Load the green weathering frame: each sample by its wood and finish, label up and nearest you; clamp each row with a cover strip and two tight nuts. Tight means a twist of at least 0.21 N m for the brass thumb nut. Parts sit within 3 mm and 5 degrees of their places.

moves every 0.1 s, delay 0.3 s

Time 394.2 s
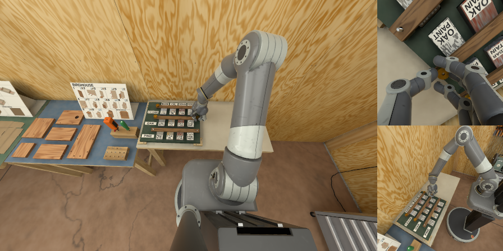C560 R520704386494600506437491577020t500484674i530496673m500528678r470497673e547551334

R497499502501517500500
R497499503500516500500i500499500m500480494
R497499503500515500500
R498499503500515500500
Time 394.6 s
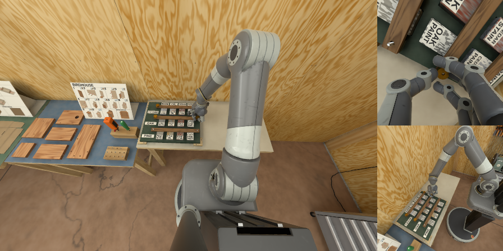C560 R520704386496600508460491591020t500484674i530495673m500528678r470496673e541550333

R498499503500511499500
hold
R499499503501501500500
hold
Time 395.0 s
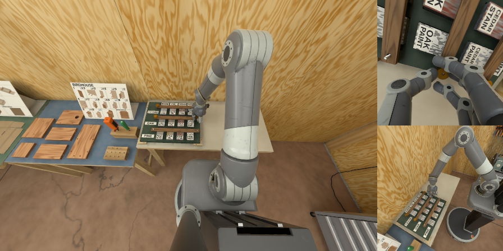C560 R520704386498600508479492598020t500484674i530494673m500527678r470496673e537550333

hold
R498499504500506500500r500499500
R498499504500512500500
R498499503500515500500
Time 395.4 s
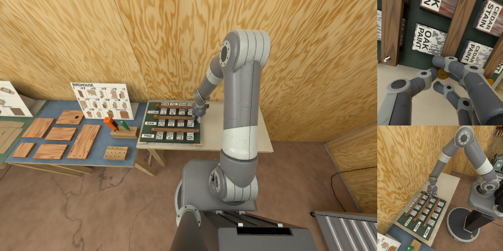C560 R519704386498600509481491598020t500484674i530494673m500527678r470496673e536550332

R498499504500516500500
R499499504501516500500
R499499504501515500500
R499499504500509500500
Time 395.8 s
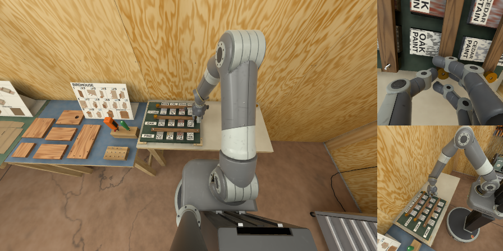C560 R519704386500600508504492600020t500484674i530494673m500527678r470495673e532550332

R500499504500503500500
R500499504t500520491
hold
hold
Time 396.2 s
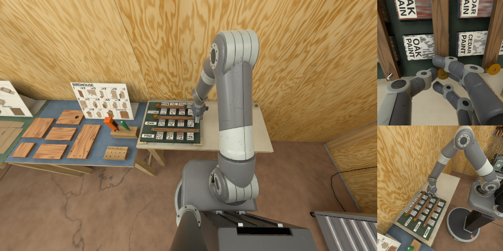C560 R519704386501600508515492598020t500484674i530494673m500527678r470495673e529550332

R500499504501506500500m500479493
R499499504501512500500
R499499504500514500500e495500500
R500499504500515500500
R500499504501516500500
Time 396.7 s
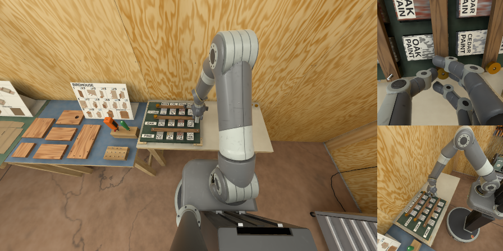C560 R519704386502600508524491597020t500484675i530494673m500527678r470495673e527550331

R500499504501515500500
R500499504500510500500
hold
hold
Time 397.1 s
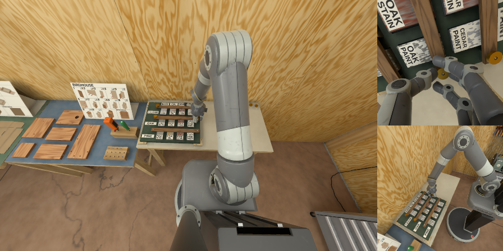C560 R519704386504600508545491589020t500484675i530494673m500527678r470495673e524550331

R501499504501506500500
R501499504501512500500
R501499504501514500500
R501499504500515500500
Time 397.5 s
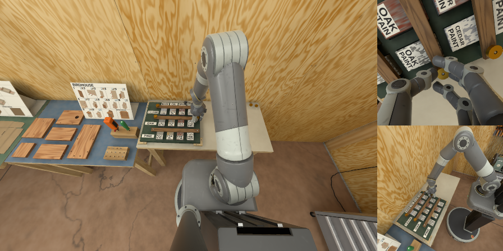C560 R518704386505600507551492586020t500484675i530494673m500527678r470495673e523550331

R501499504500516500500
R501499504501516500500
R501499504501510500500
hold
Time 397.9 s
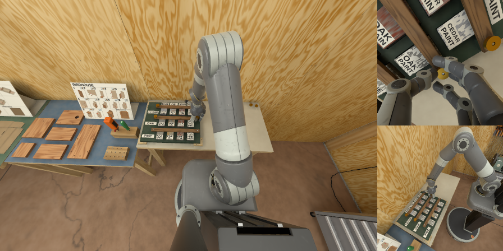C560 R518704386506600506567492574020t500484675i530494673m500527678r470495673e519551331

hold
R500500501500500500500
hold
hold
